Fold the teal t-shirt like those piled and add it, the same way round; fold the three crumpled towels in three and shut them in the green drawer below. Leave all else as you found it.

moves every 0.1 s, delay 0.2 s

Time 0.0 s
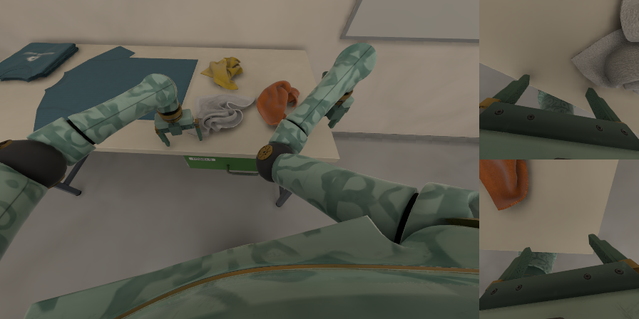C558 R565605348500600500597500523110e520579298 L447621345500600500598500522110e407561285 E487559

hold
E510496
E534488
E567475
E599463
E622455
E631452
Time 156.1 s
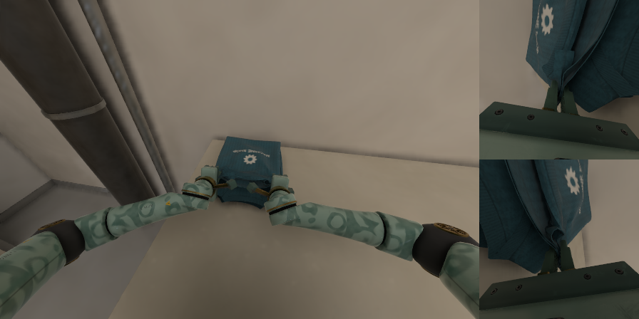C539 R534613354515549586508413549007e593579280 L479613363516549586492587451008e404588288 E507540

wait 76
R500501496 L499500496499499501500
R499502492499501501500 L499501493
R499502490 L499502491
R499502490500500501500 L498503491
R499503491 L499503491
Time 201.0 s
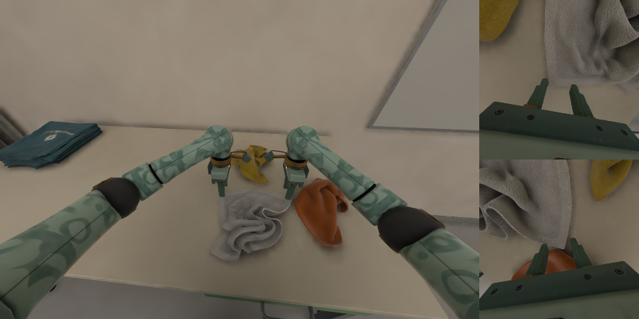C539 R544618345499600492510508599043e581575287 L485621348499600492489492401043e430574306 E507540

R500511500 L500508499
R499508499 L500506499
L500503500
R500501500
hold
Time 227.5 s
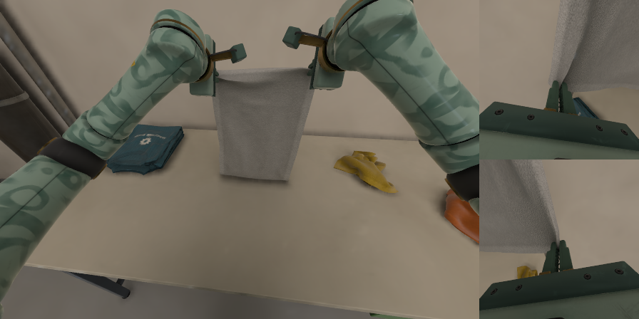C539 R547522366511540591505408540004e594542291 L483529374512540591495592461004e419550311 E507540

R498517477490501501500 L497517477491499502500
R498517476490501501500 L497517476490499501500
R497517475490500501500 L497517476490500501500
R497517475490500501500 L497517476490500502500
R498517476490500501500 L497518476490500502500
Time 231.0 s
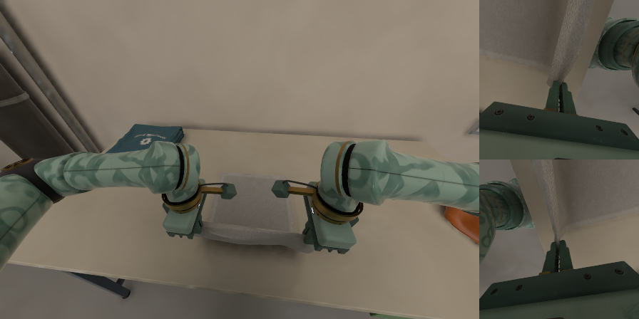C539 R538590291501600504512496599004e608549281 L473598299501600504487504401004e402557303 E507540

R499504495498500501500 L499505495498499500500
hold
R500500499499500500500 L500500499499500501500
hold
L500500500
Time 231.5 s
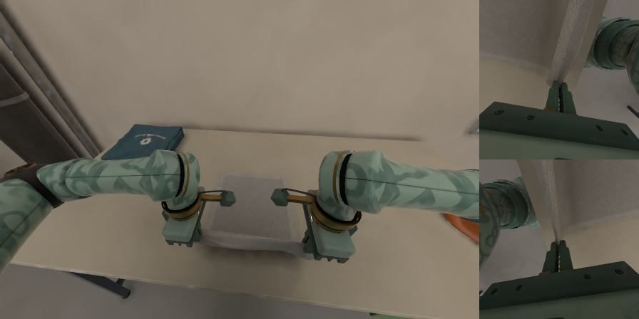C539 R537593288500600501512499599004e608551281 L473600296501600501488501401004e402559303 E507540

hold
hold
R500502500 L500502500
R500505500 L501504500e501508499
R500507500 L501507500
R500509500 L501509500
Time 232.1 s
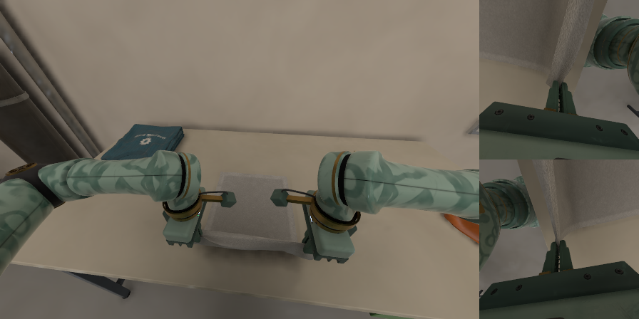C539 R537594288500600500512500599004e608551281 L473601296500600500488500401004e402559303 E507540

R499511500 L500511500
R499513500e499515497 L500513500
R499514501 L501513500
R499513501 L501512500
R500511501499500501500 L501510501499500500500
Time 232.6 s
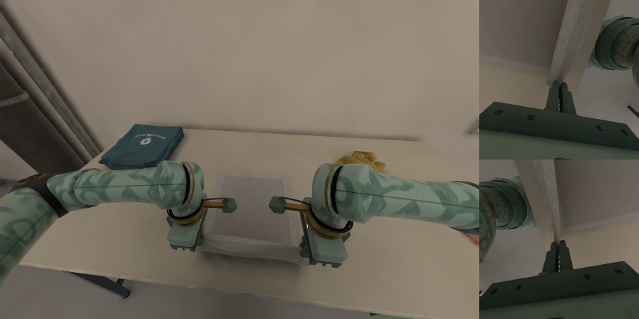C539 R537600288500600500512500599004e608556280 L473607296500600500488500401004e402565301 E507540

R500509503498500501500 L500508502498499500500
R501507507497500501500 L501506505497500500500
R501506511496500500500 L501504509496500500500
R502506515496500500500 L501503512496500500500
R502505518497500500500 L501503514497500500500
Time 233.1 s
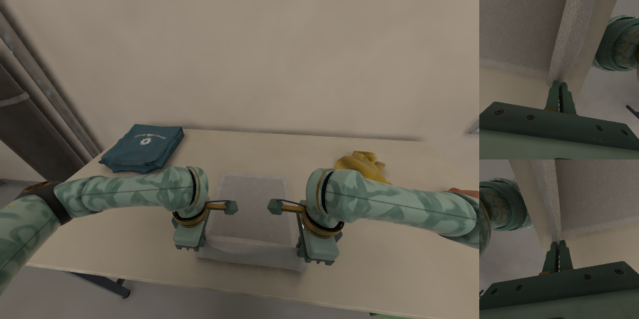C539 R537605291499600497512503599004e608562278 L474612298500600497488497401004e403569299 E507540

R502504519497500501500 L502503515497500501500
R502504519497500501500 L502503515496500501500
R502505518496500501500 L502504515496500500500
R502506516496500500500e493508503 L501505513497500500500
R502507514497500500500e493508502 L501505511497500500500
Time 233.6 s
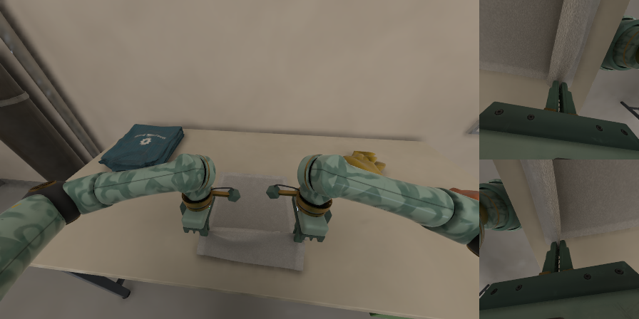C539 R538608300499600491512509599004e606564279 L475613305499600491488490401004e405570300 E507540

R501508513497500500500 L501505510496500501500
R501509513496500501500 L501506510496500501500e507506501
R502510513496500501500 L501507510496500500500
R502510513496500500500 L501507510496500500500
R501509512496500500500 L501507509496500501500
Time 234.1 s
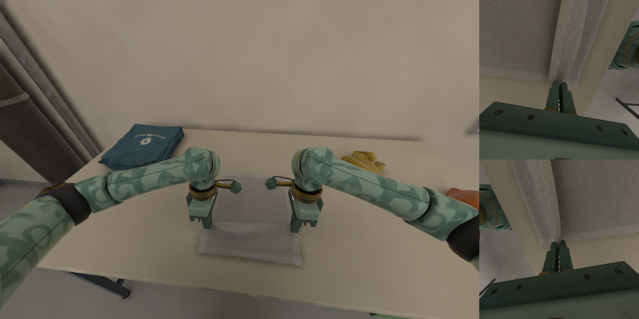C539 R539612308498599483512517598004e602567280 L475616312498599484488483402004e408572301 E507540

R501510511496500500500 L501507509496500501500
R502511512496500501500 L501507509496500500500
R501511511497500501500 L501507508496500500500
R501510509497500500500 L501507507497500500500
R501508507498500500500 L501506505498500501500
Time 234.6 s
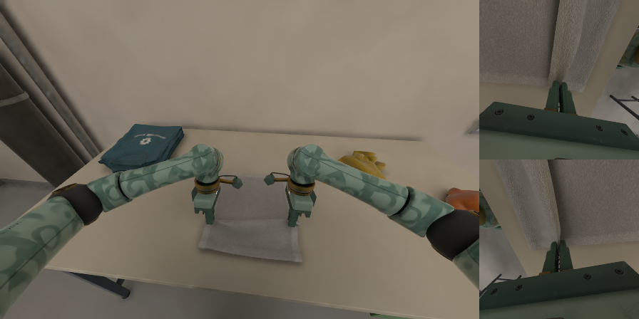C539 R540619316497597475511526596004e597570282 L476621318497597475488475404004e412574302 E507540

R500506505498500500500 L501505504498500501500
R500505504 L500503503498500500500
R501504503499500500500 L500502502
L500501501499500500500
R500500500499500500500
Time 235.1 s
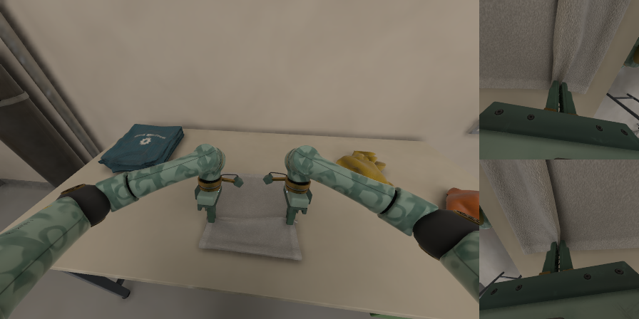C539 R540623319497596471511529595004e594572283 L477624320497596471488471405004e415575302 E507540

hold
hold
hold
hold
R500501503507500500526 L500502504507500499526
R501503508513500499500 L500503510514499499500
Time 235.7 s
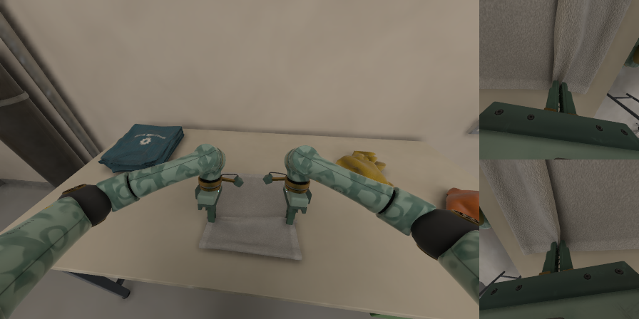C539 R541623319497596471511530595004e593572284 L477624321496595471488470405004e415575302 E507540

R502502513515501498500 L501501515515499499500
R502500518514501498500e501509494 L502500519514500498500
R502499519512500499500 L503499521512500498500e502508495
R502497518510500499500 L502497519510500499500e504507497
R502495515 L501495516
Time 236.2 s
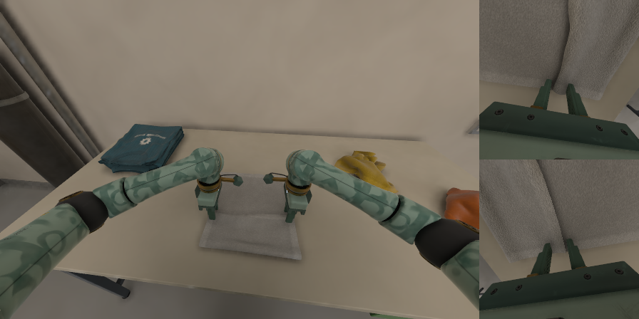C539 R541624326499600493512507599030e595575281 L477625328499600493488493401030e413578300 E507540

R502493512 L501493514
R501489511 L501489513
R501486510 L501485511
R501482508 L501482510
R501481506 L501480509
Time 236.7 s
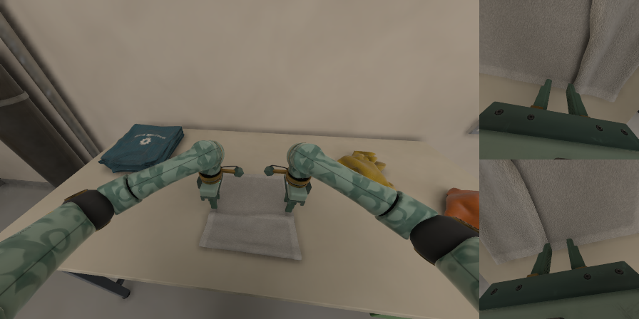C539 R542620334500600499512501599030e593574282 L478621337500600499488499401030e416578301 E507540

R501484504 L500483506
R500489502 L500488503
R500494500 L500494501
hold
hold
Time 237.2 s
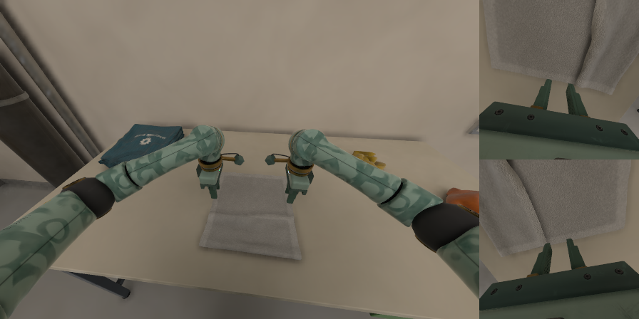C539 R543613336500600499513501599030e593569285 L478613340500600499488499401030e417572305 E507540

R500499500
B503500500
B508501500
L500500501 B513502501
B516503501
B516503501
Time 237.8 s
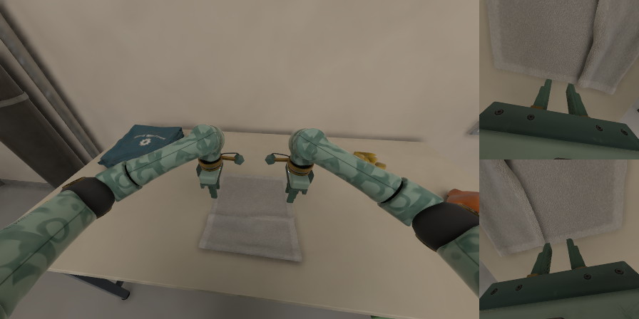C539 R543612337500600499513501599030e593569285 L478613341500600500488500401030e417571304 E507540

B513502500
B509501500
hold
hold
hold
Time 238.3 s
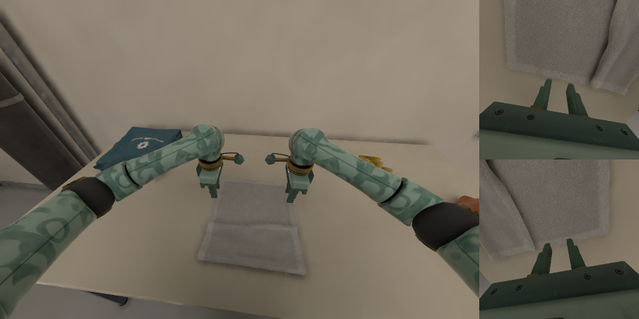C539 R543612336500600499513501599030e593568285 L478613341500600499488499401030e417571304 E507540

hold
hold
R501500505500500500514 L501500506500500500514
R503500510 L502500513
R504501517 L504500521
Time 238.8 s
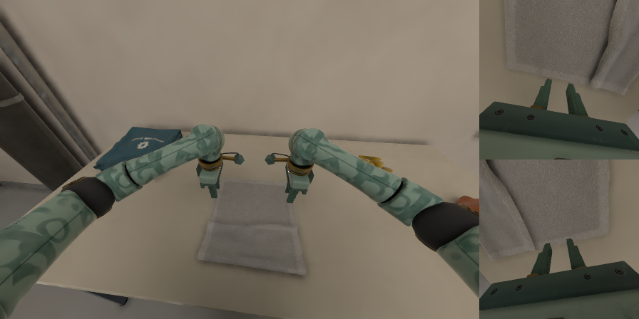C539 R543612336500600499513501599030e593569285 L478613341500600499488499401030e417571305 E507540

R505502523 L505501527
R505502524 L505502527
R504504521 L504504525501501500500
R504505519 L504505523
R504506518502500499500 L503506520
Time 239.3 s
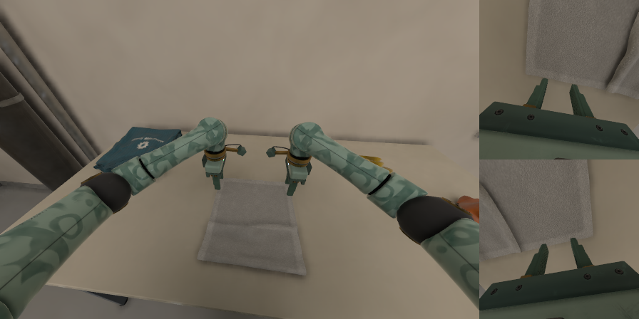C539 R545613346499600499512501599044e587568288 L480614352500600499488499401044e425570307 E507540

R503508516 L502508517
R501511514501500500500 L502510515
R501516513 L502515513
R501520511 L502520511
R501518507 L501518507
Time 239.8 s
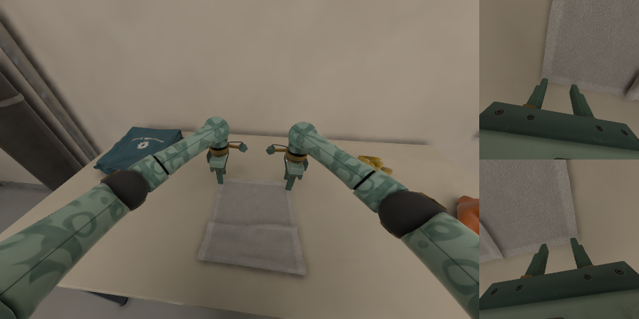C539 R547618356500600499512501599044e580568291 L482619363500600499487499401044e435570309 E507540

R500513504 L500513504
R500506502 L500506501
L500501500501500500500
hold
L500500499
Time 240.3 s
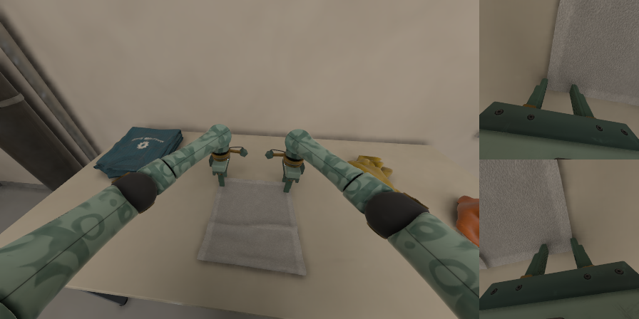C539 R547625359500600500512500599044e574569292 L483626366500600499487499401044e440571308 E507540

hold
R500500499
hold
R500502499 L500501499
R500503500 L500503500
R500503500 L500503500
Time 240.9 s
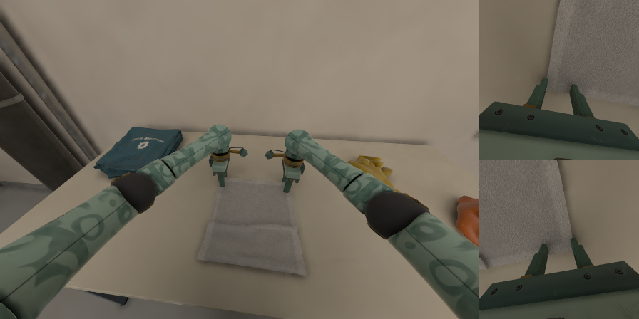C539 R547626359500600500512500599044e574569292 L483626366500600500487500401044e440571308 E507540

R500503499 L500503499
R500503499 L499503499
R500503499 L499503499
R500503499 L500503500
R500503499 L500504500
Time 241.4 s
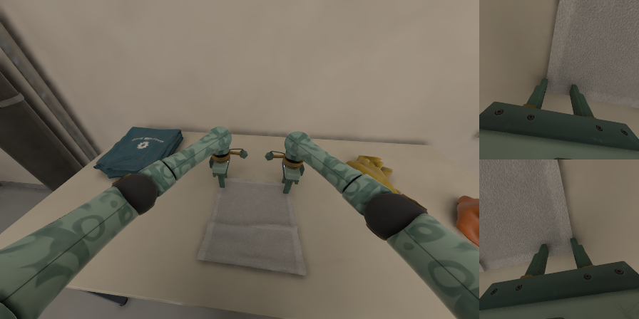C539 R547627360500600500513500599044e574570292 L483628366500600500487500401044e440572308 E507540

L500504500
hold
hold
R500503499500500500492 L500503499500500500492
R499504498 L500503498
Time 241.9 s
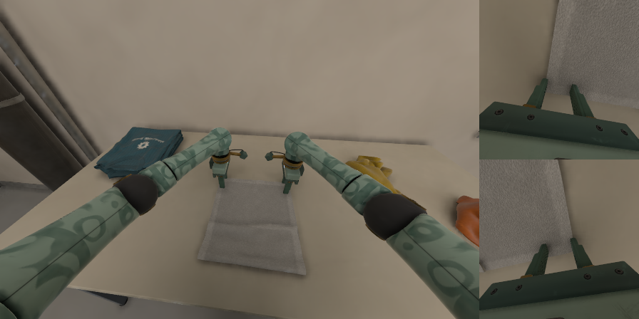C539 R547628360500600500513500599044e573570292 L483629367500600500487500401044e441572308 E507540

R500504496500500500492 L499503497500500500492
R500503495 L499503495
R500503496499500500492 L499503496500500500492
hold
R500504499500500500492 L500503499500500500492
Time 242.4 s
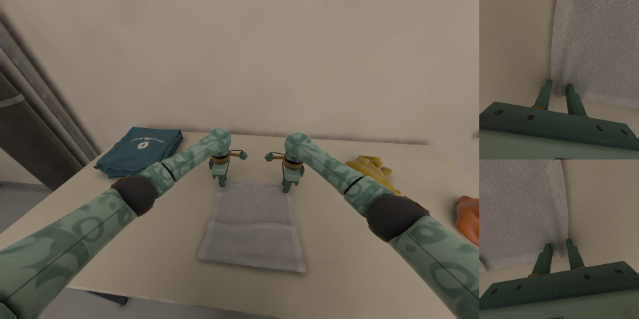C539 R547628359500600501512499599028e575571291 L482629366500600500487500401028e439573308 E507540

hold
R501503499500500500495 L500503500500500500495
hold
R501504500499500500497 L500503500499500500497
hold
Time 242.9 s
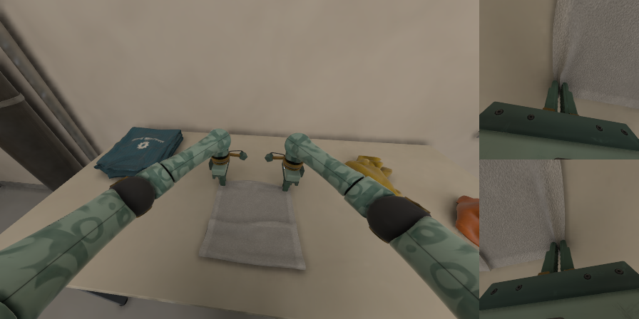C539 R547628358500600500512500599006e575571291 L482629365500600501487501401007e439573308 E507540

hold
R501501499 L500500499
R501497497500500500497 L500497497500500500497
R501493495 L500492496
R500488494 L500487494
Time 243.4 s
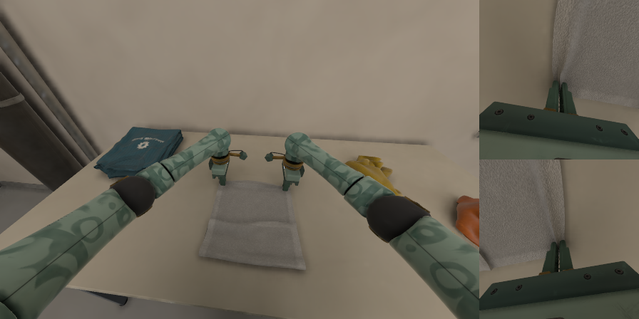C539 R547627358500600500512500599004e575571291 L482629365500600500487500401004e439573307 E507540

R500484492500500499500 L500483492
R499482491 L499482491
R499481488 L499480488500500501500
R499481486 L499479486
R499481484500500500500 L499480484501500500500
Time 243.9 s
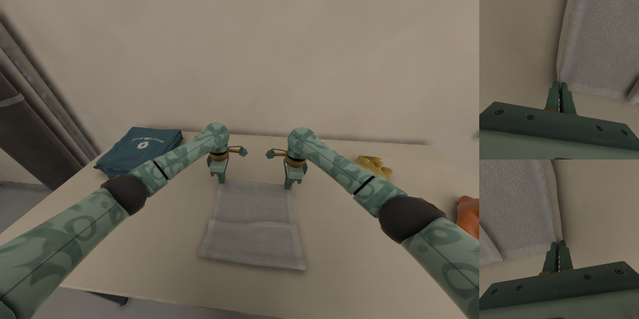C539 R547620354501600501512499599004e580570290 L482621361500600500488500401004e434573307 E507540

R498481483501500500500 L498481483
R497481481502501500500 L497482481502500500500
R497482478502500500500 L498482479502500500500
R498483476502500500500 L497483477502500500500
R498484476502500500500 L497485476502500499500
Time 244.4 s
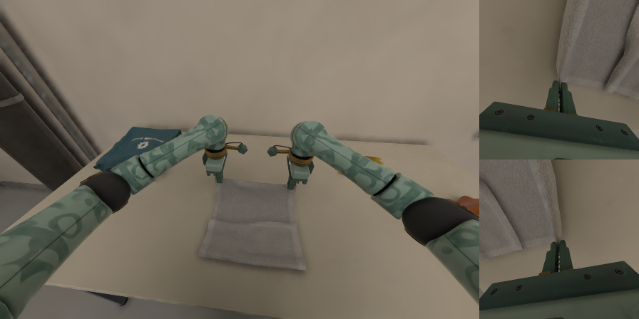C539 R546610345501600504513496599004e589568288 L481610352500600504488504401004e425570307 E507540

R497486475502500500500 L497487476502500499500
R496489475502500499500 L497489476502500500500
R497493475502500499500 L497493475502500500500
R497496475503500500500 L497496476503500500500
R497500475503500500500 L497500476503500500500e489504494
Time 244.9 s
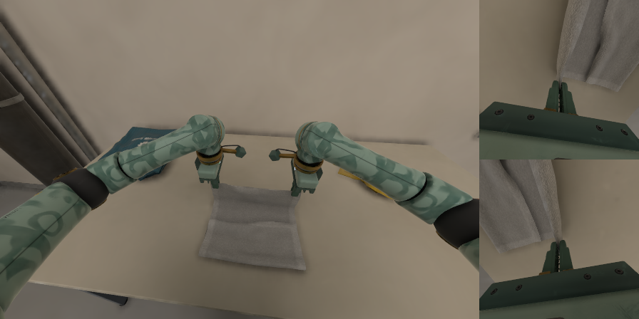C539 R544603333502600508512491599004e599564284 L480604341501600508488508401004e416566306 E507540

R497503475503500500500 L498504476503500500500
R497507476503500500500 L497508476504500500500
R497510475504500499500e507511491 L497510475504500499500
R497511475504500499500 L497511476504500499500
R497512476504500500500 L497513477504500500500
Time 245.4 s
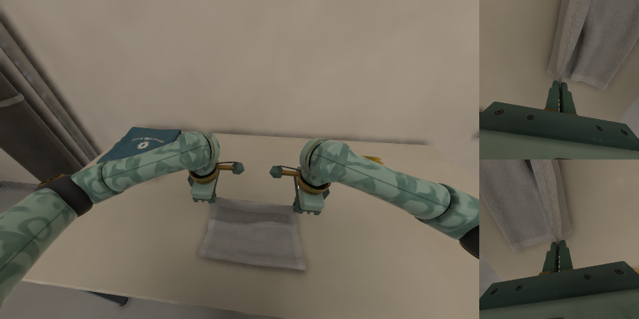C539 R543604320502599514512485598004e605564280 L478605328501599515488515402004e409568303 E507540

R498513478504500500500 L498513478504500500500
R498514479504500499500 L498514479503500500500
R498515481504500499500 L497515481504500500500
R498516483504500500500 L497517482504500500500
R498516485503500500500 L498516485504500500500e497517488
